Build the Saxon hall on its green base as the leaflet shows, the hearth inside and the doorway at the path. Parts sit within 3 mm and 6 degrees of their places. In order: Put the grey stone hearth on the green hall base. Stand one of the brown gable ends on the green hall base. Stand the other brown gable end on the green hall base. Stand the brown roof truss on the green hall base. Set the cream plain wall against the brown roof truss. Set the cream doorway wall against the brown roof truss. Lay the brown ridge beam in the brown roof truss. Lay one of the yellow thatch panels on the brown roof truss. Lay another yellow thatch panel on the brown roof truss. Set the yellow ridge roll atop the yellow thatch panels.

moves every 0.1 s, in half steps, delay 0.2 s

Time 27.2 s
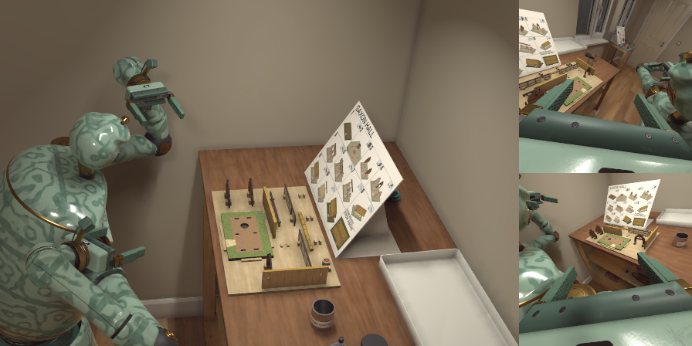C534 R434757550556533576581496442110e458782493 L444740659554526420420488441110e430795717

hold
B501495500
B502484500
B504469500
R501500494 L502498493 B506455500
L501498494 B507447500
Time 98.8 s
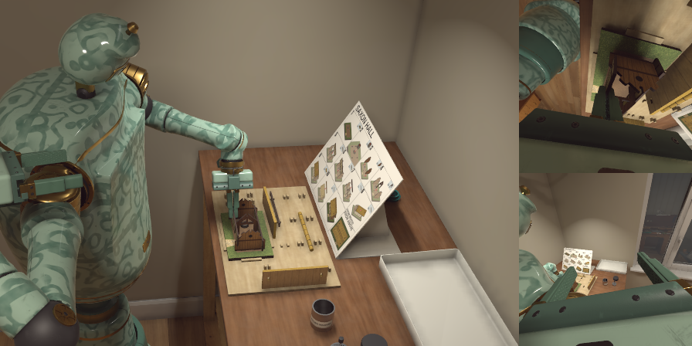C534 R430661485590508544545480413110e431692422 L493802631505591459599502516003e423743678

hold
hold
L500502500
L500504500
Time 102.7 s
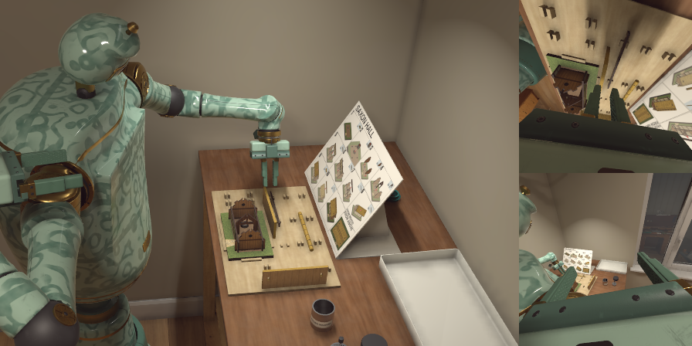C534 R430661485590508544545480413110e431692422 L519793659504590457599502515018e444737680

L504514505
hold
hold
hold
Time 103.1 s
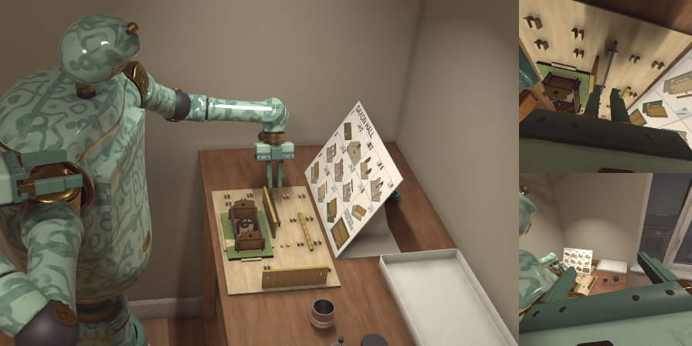C534 R430661485590508544545480413110e431692422 L523798663505591458599502515018e449739677

hold
L500500500500500500492
hold
hold
hold
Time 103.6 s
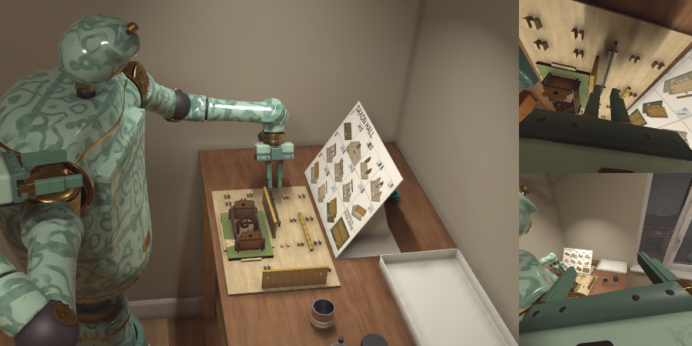C534 R430661485590508544545480413110e431692422 L523798663505591458599502516010e449739677

L500504500
L498514501
L500532503
L500548503
L500554500502500499500
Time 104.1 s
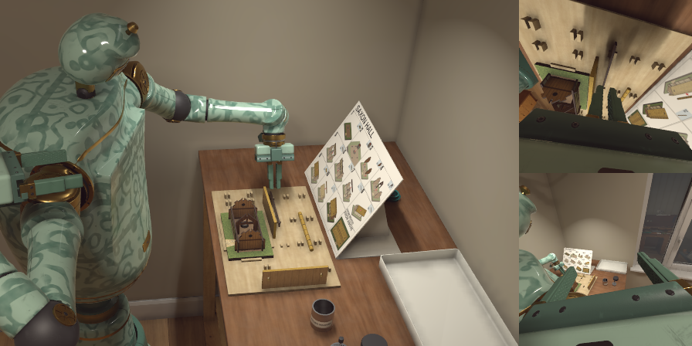C534 R430661485590508544545480413110e431692422 L523799663505591458599502515010e449739677

L498548501
L498538501
L500526500
L500516500
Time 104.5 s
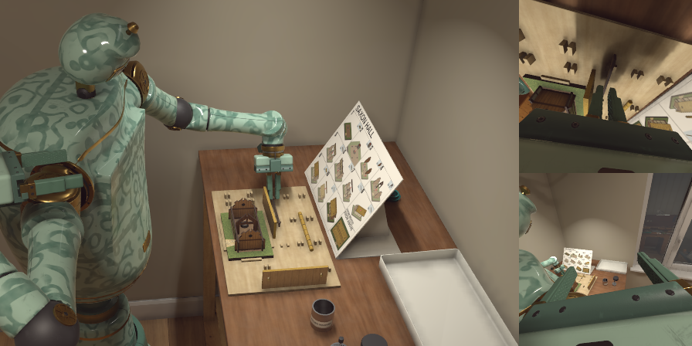C534 R430661485590508544545480413110e431692422 L523809664505591458599502515010e451743673

hold
hold
hold
L500498500500500500490
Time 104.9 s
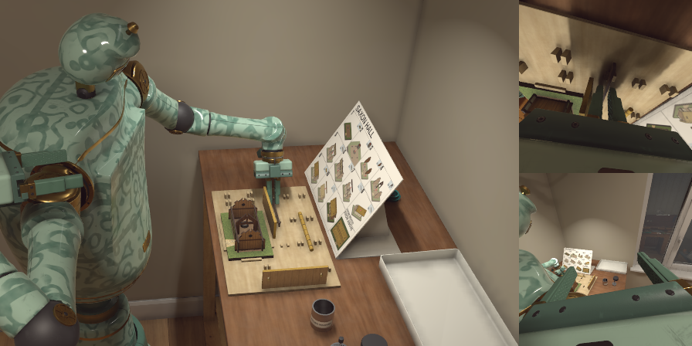C534 R430661485590508544545480413110e431692422 L523813664505591458599501515010e452745671

hold
hold
hold
hold
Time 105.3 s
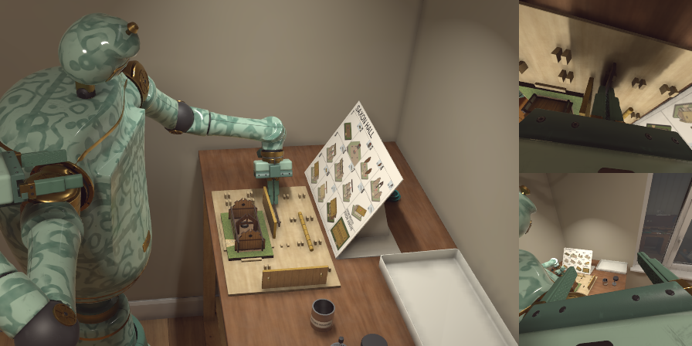C534 R430661485590508544544480413110e431692422 L523813664505591458599501515003e451745671

hold
L500488500
L500474500
L500450500499500496500
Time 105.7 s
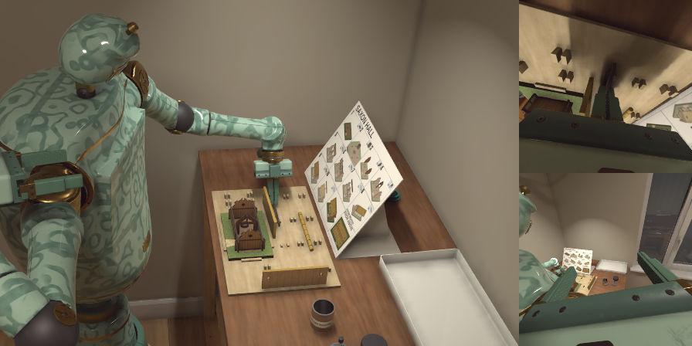C534 R430661485590508544545480413110e431692422 L523813664505591458599501515003e451745671

L502432499501500492500
L497426492502500489500
L489430483500500487500
L475442461501500484500e441490525
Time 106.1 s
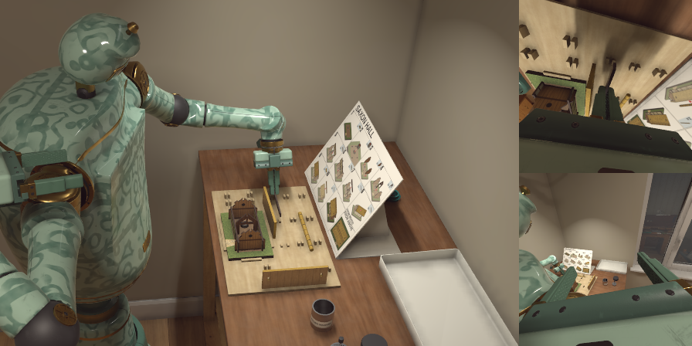C534 R430661485590508544545480413110e431692422 L523802663509591460599497516003e448742675

L461452439501500482500e428498517
L450466428501502479500e419506506
L446476423501502479500e421514495
L446490423503500480500e425524484
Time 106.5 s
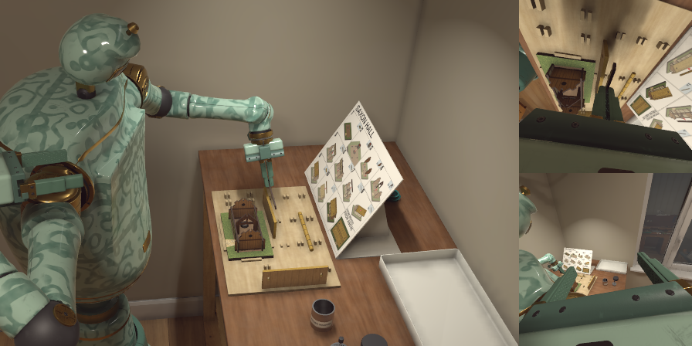C534 R430661485590508544544480413110e431692422 L517791654520590462598485516003e436739681

L449498426502500483500e431528475
L456506438500500487500
L465510451501500492500
L479514469501500494500
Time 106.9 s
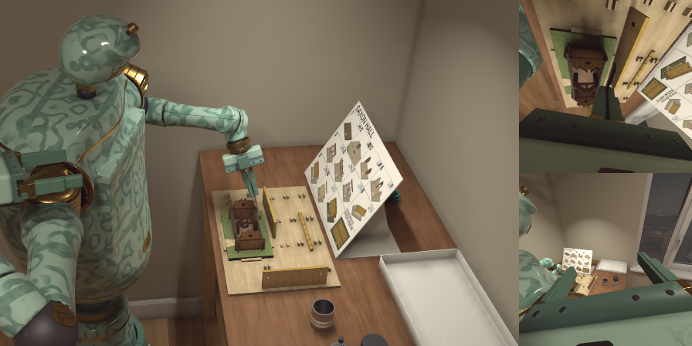C534 R430661485590508544544480413110e431692422 L507789639532587463595471515003e420743678

L488514484
L495508494499500498500
hold
hold
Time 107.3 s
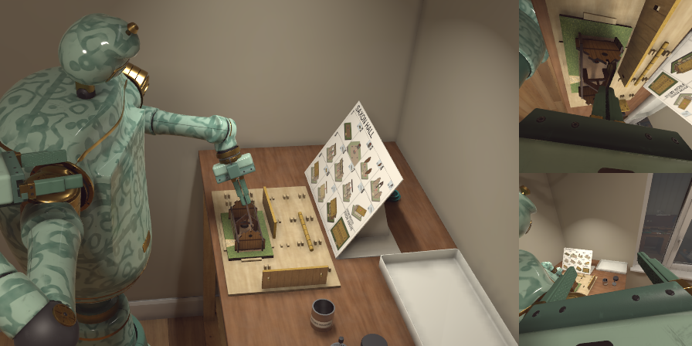C534 R430661485590508544544480413110e431692422 L503791633535586464594468515003e414746674

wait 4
L500502500
L498508501
L498512501
L498512501
L500510500
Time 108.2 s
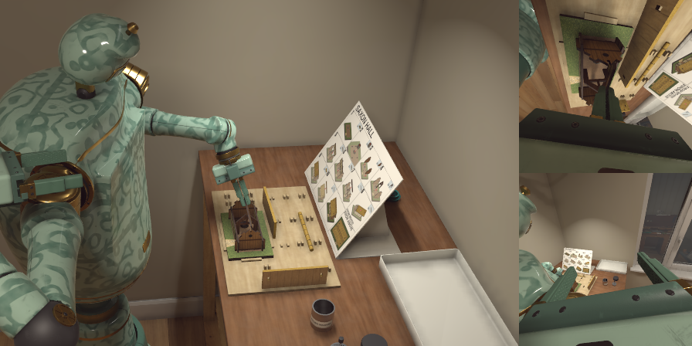C534 R430661485590508544545480413110e431692422 L502793633536586464593468515003e413747673

L501514502
L501514502
L501500502500500500500
hold
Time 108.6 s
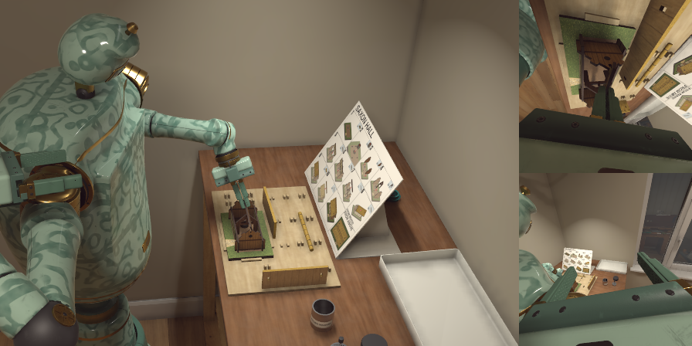C534 R430661485590508544544480413110e431692422 L502794633536585463593467515003e412748672

hold
hold
hold
hold
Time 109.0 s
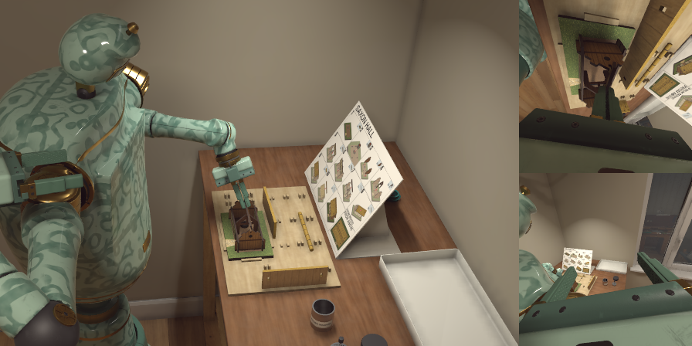C534 R430661485590508544545480413110e431692422 L503794633536585462593467516003e412747673

L500500500
L500494500
L500490500
L500492500
hold
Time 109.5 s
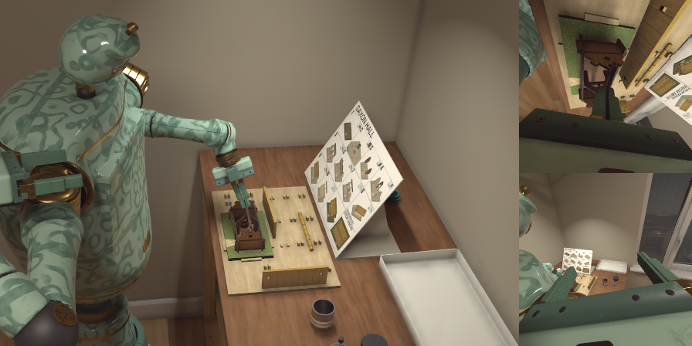C534 R430661485590508544544480413110e431692422 L503794633536585463593467516003e412747673

hold
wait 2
L499498498501500502500
L499498498504500502500
L500502497
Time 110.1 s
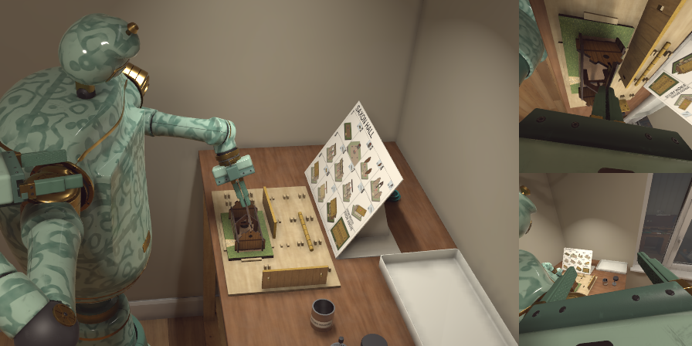C534 R430661485590508544544480413110e431692422 L503793633536585463593467515003e413747673

L502506499
L500510500
L500512500
L500510500
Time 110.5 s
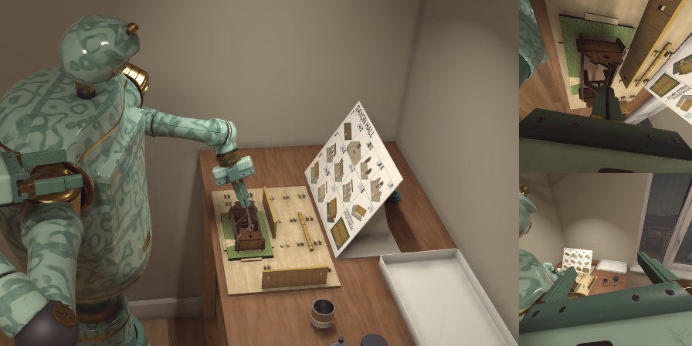C534 R430661485590508544545480413110e431692422 L503794633535586464593468515003e413747673

L497506500501500502500
hold
L497504500
L497504500498500507500
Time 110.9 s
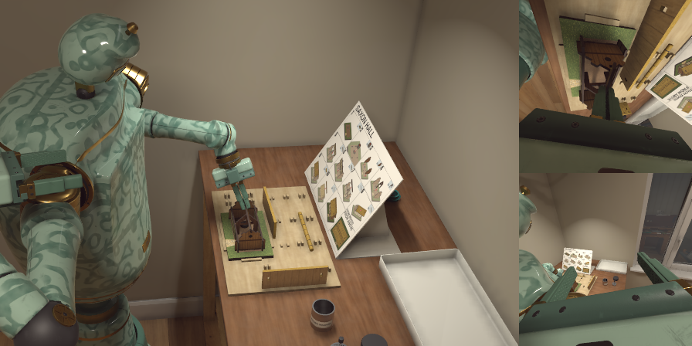C534 R430661485590508544544480413110e431692422 L502795633535587465594468514003e413747673

L499504498495500519500
L502504499495502529500
L500504500494502532500e559484521
L500504500493500530500
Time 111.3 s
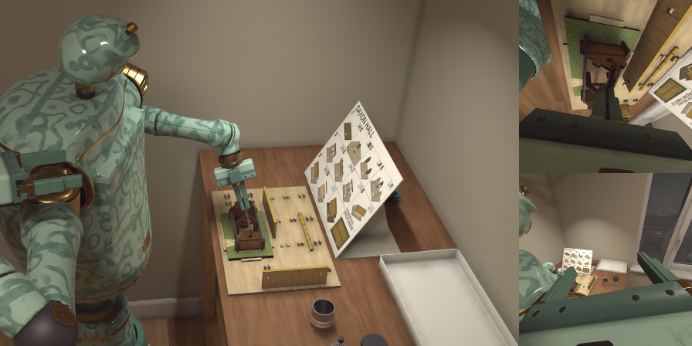C534 R430661485590508544544480413110e431692422 L502795632530588464595474515003e416746674

L499504498494500532500
L500504500497500525500
L501504502497500512500
L500504500
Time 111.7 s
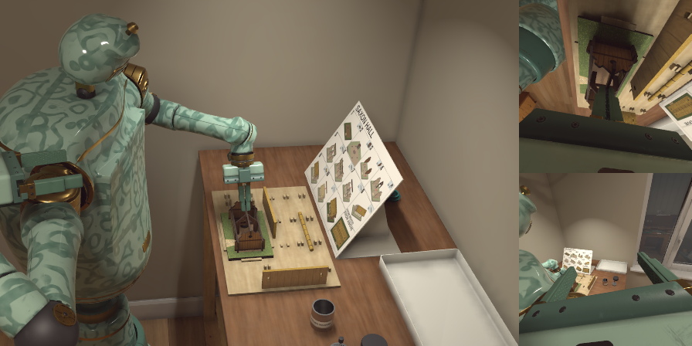C534 R430661485590508544545480413110e431692422 L502796632509591460599497515003e429743678

L497502500500500500500
hold
L500502500
hold
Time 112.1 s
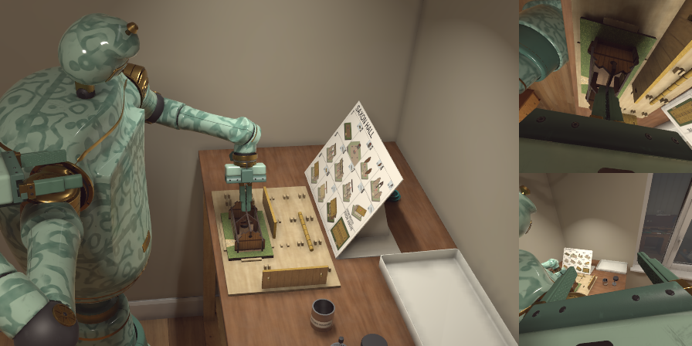C534 R430661485590508544544480413110e431692422 L502797633504591460599502515003e431742679

L500502500500500500515
hold
hold
L500500500499500498500
hold
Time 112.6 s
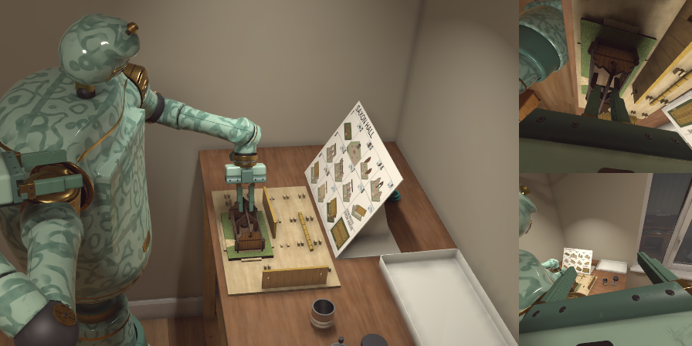C534 R430661485590508544545480413110e431692422 L502797633504592460599503515018e432742679

L500498500
hold
hold
hold
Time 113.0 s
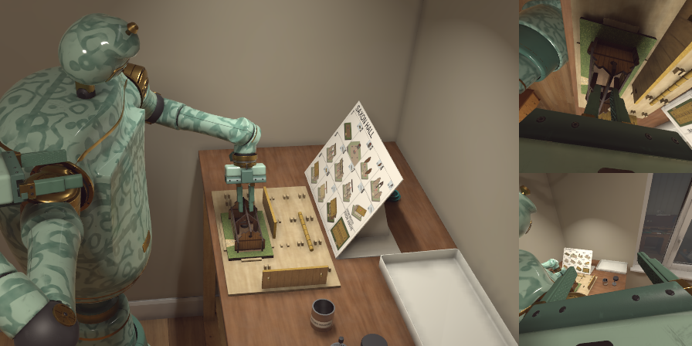C534 R430661485590508544545480413110e431692422 L502797633504591459599502515018e431742679

L500492500504500502500
L502482499510500503500
L508470497520500503500
L514464495526500505500
L522466493532500506500
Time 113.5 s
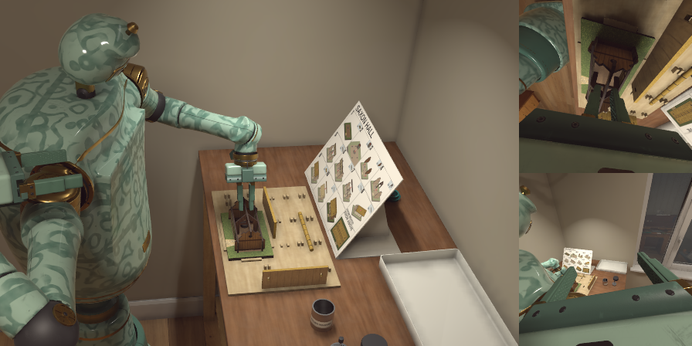C534 R430661485590508544544480413110e431692422 L502795633503593462599503515018e433741680

L528474491535500506500
L533482490538500507500
L534488489538500507500
L536496488536500505500
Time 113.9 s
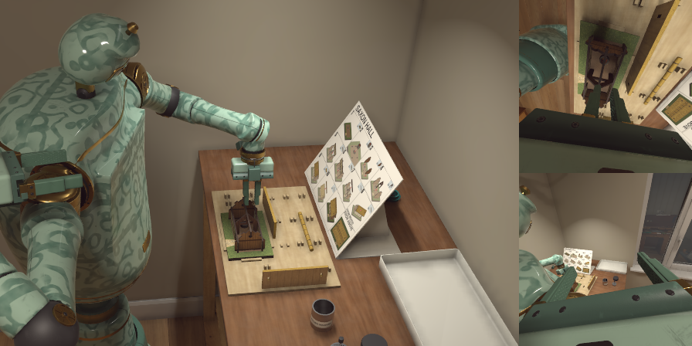C534 R430661485590508544544480413110e431692422 L506789632501598481599502516018e446737680

L536502488536498505500
L534506489536498505500
L533510487538500507500
L532518489536500505500
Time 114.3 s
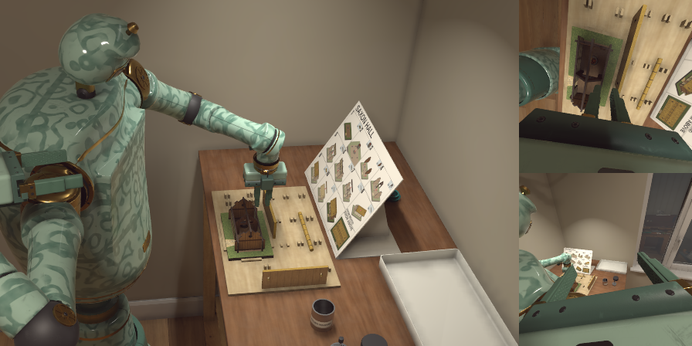C534 R430661485590508544544480413110e431692422 L514788629496599511599502517018e462738671

L530524490535500503500
L522528493531500504500e544498449
L516528495525500503500e537492459
L509524498517500502500e522494473
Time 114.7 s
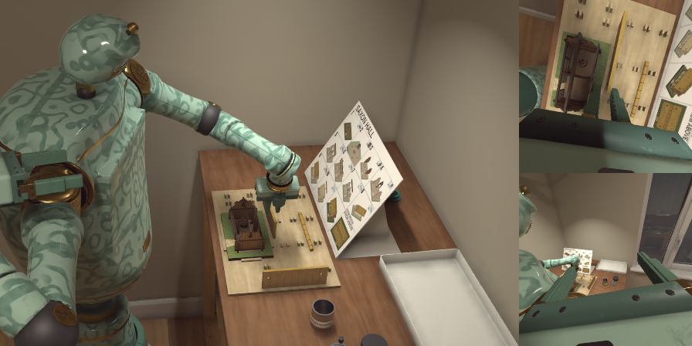C534 R430661485590508544544480413110e431692422 L521790627493594534598501517018e475739659

L502518499510500500500e512498486
hold
L498502501
hold
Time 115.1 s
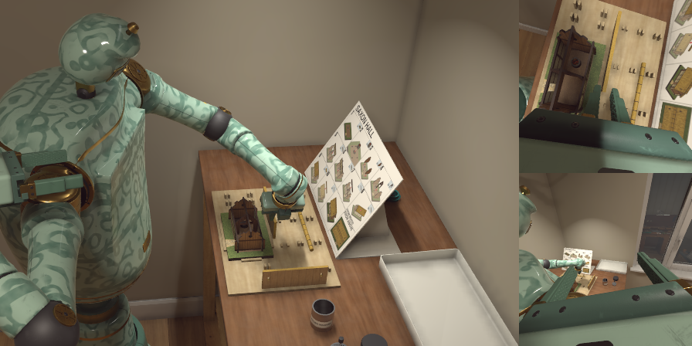C534 R430661485590508544544480413110e431692422 L524796627491586550598500518018e481737652

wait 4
L498500501
hold
hold
L500500500
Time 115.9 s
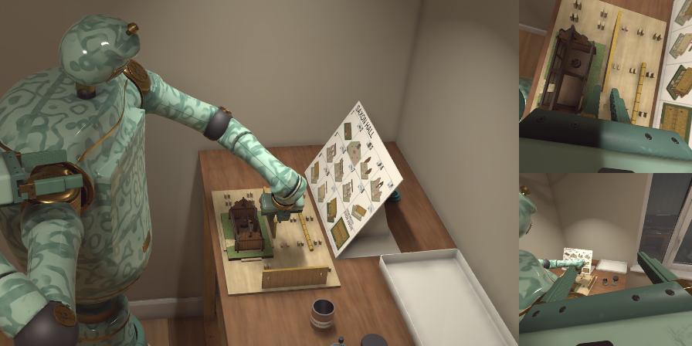C534 R430661485590508544544480413110e431692422 L524796627491586550598500518018e481737652

hold
L500502500500500500503
L500508500
L498518501
L498532501
L500542500
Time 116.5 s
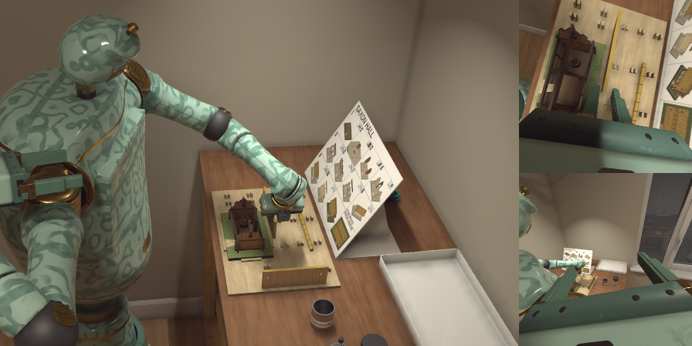C534 R430661485590508544545480413110e431692422 L524797627491586550598500518021e481738652

L500542500
L498538501
L500526500
L500518500
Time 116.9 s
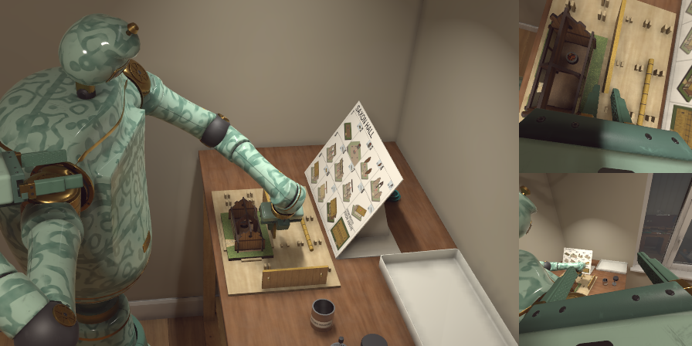C534 R430661485590508544545480413110e431692422 L524805627490586550598501518021e479742649

hold
hold
hold
L500500500502500499479
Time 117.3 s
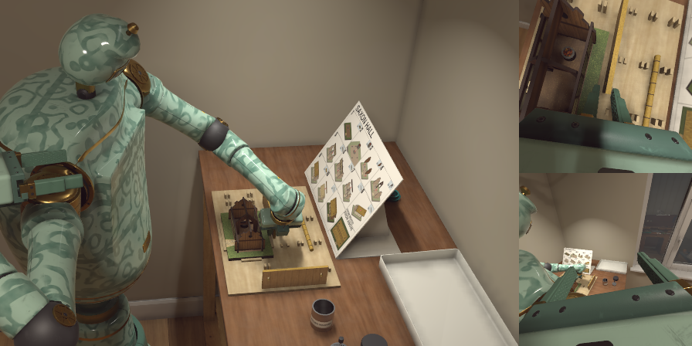C534 R430661485590508544544480413110e431692422 L524809627491586550598500518021e478743648

hold
hold
hold
hold
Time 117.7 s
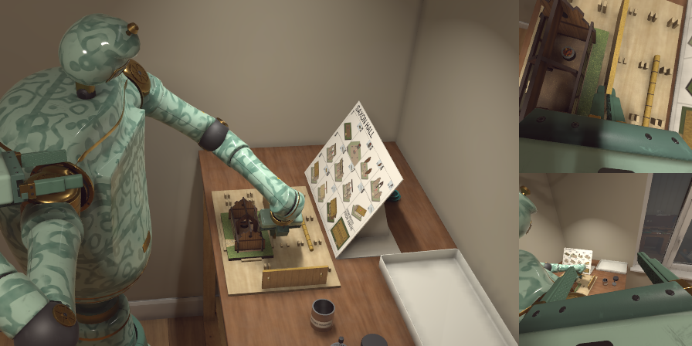C534 R430661485590508544544480413110e431692422 L524809627491586551598500518006e478743648

hold
L500486500
L500474500499500496500
L499464496502500486500
L499460488505500476500
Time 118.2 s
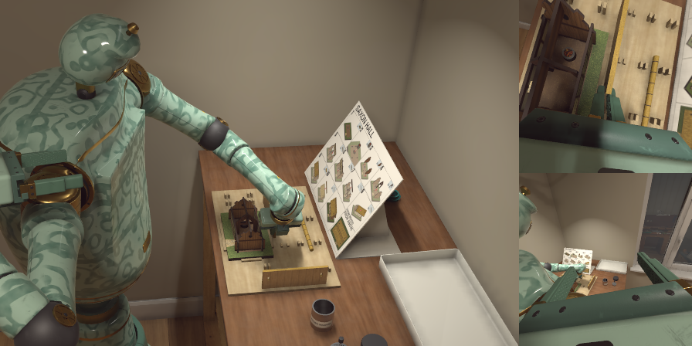C534 R430661485590508544545480413110e431692422 L524807627492586551598499517006e478743648

L499460478507500467500
L498466474508500464500
L494474469508500464500
L493480468508500464500
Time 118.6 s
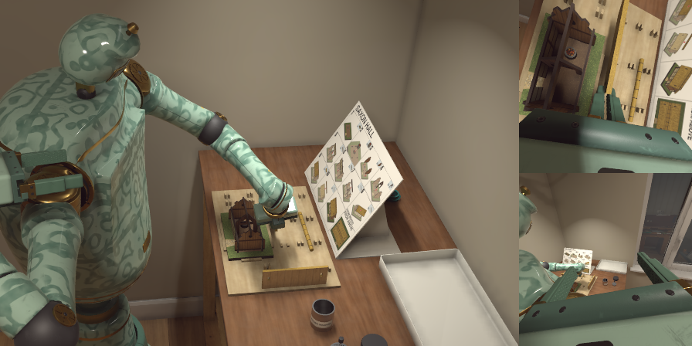C534 R430661485590508544545480413110e431692422 L524800624509584553596479517006e477741652

L492484466507502462500
L489490466507502462500
L485496467508500464500
L482500466508500464500
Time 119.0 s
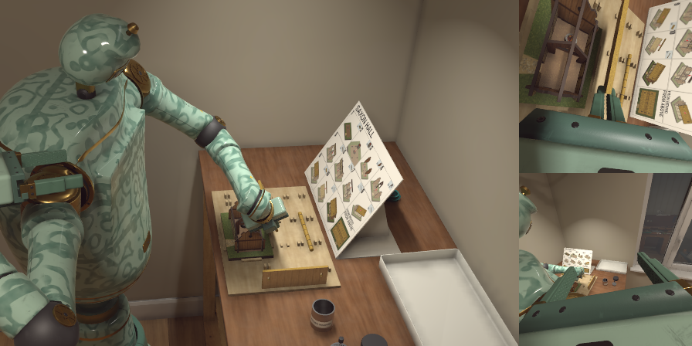C534 R430661485590508544545480413110e431692422 L523796617531576557587453514006e476744651

L481506472506502468500
L479510479503502475500
L483512488502500483500
L488510494503500490500
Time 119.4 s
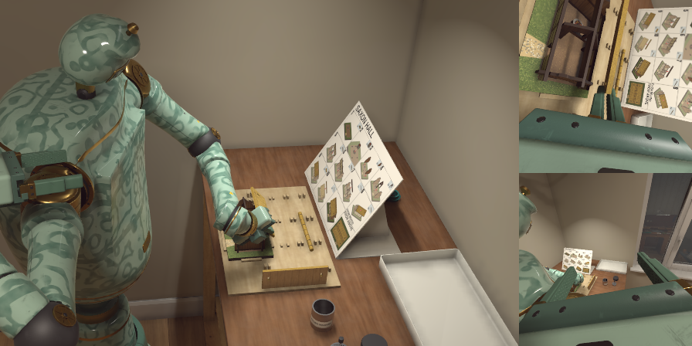C534 R430661485590508544545480413110e431692422 L519796610549563560574433511006e472750646

hold
L497502500
L498500501500500500500
hold
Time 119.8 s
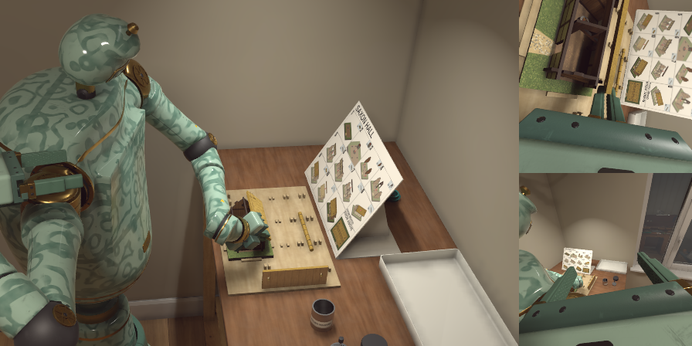C534 R430661485590508544544480413110e431692422 L517798609553559560569428510006e470752645

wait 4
L497500500
L494502499
L493506498498500501500
L492508499
L493508500
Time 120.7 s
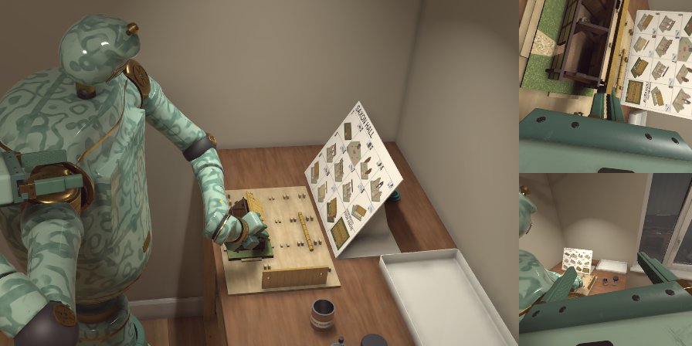C534 R430661485590508544545480413110e431692422 L516798609553559560569428510006e469752645

L493506500
hold
hold
hold
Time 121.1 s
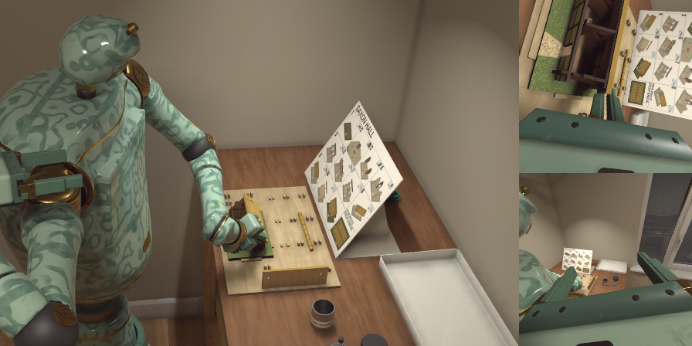C534 R430661485590508544545480413110e431692422 L515800609553560560569429510006e469753645

L500500500500500500510
L500500500500500500508
hold
hold
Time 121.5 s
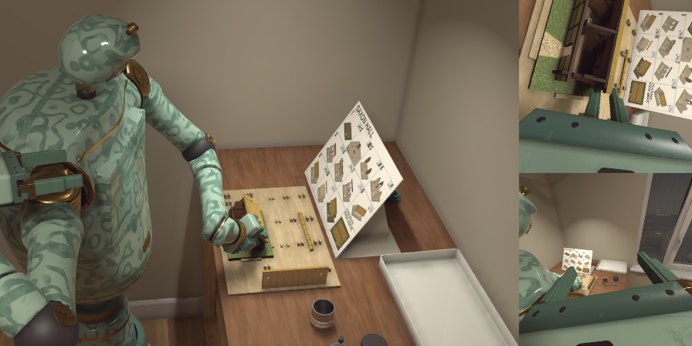C534 R430661485590508544545480413110e431692422 L515800609553560560569429510016e469753645

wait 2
L496494488
L493490478
L493488470502504503500
L493490470504510509500
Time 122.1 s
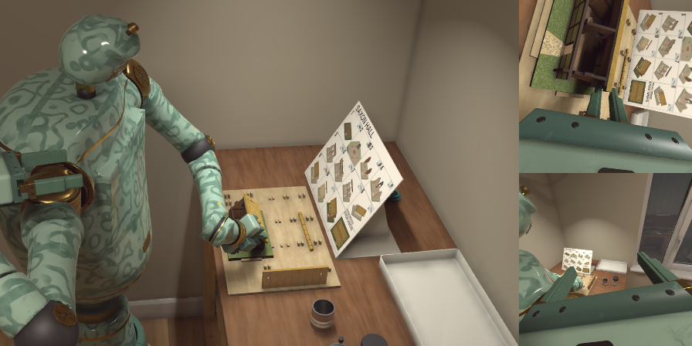C534 R430661485590508544545480413110e431692422 L514799607553560560569429510014e468754644

L494492472505518516500
L495492474506524521500
L496490475507528522500e526480501
L496492475510530523500
